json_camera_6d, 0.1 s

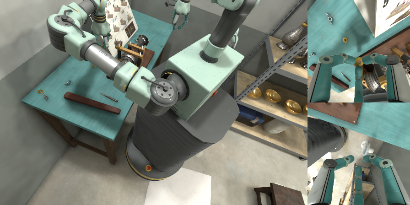R 142 -482 938, -18 53 83, 52 -66 54, 27, tips 0 -22 147, 18 11 147, -18 10 147. L -288 -320 841, -18 54 83, 42 -72 56, 18, tips 0 18 132, 15 -8 132, -15 -9 132. Base. Camera 1522, 18 -53 -83
{"right": {"position": [0.142, -0.482, 0.938], "rotation": [-0.835, -0.528, 0.154, 0.518, -0.663, 0.541], "gripper": 0.027, "thumb": [0.000, -0.022, 0.147], "index": [0.018, 0.011, 0.147], "middle": [-0.018, 0.010, 0.147]}, "left": {"position": [-0.288, -0.320, 0.841], "rotation": [-0.891, -0.444, 0.094, 0.416, -0.718, 0.557], "gripper": 0.018, "thumb": [0.000, 0.018, 0.132], "index": [0.015, -0.008, 0.132], "middle": [-0.015, -0.009, 0.132]}, "base": [0.000, 0.000, 0.000]}

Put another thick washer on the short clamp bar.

{"right": {"position": [0.142, -0.482, 0.938], "rotation": [-0.835, -0.528, 0.153, 0.518, -0.663, 0.541], "gripper": 0.027, "thumb": [0.000, -0.022, 0.147], "index": [0.018, 0.011, 0.147], "middle": [-0.018, 0.010, 0.147]}, "left": {"position": [-0.243, -0.364, 0.851], "rotation": [-0.875, -0.472, 0.108, 0.448, -0.705, 0.549], "gripper": 0.004, "thumb": [0.000, 0.016, 0.131], "index": [0.011, -0.006, 0.130], "middle": [-0.012, -0.007, 0.130]}, "base": [0.000, 0.000, 0.000]}
